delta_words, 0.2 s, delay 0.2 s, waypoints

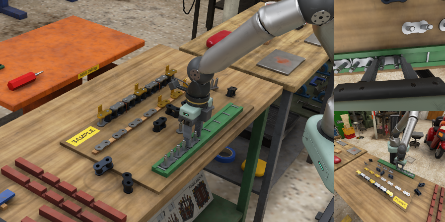R 142 839 1247, 0 100 0, 56 0 83, 51. Camera 887, 4 52 85, 100 -8 0

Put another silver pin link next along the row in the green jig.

R up 34 tipaway 0
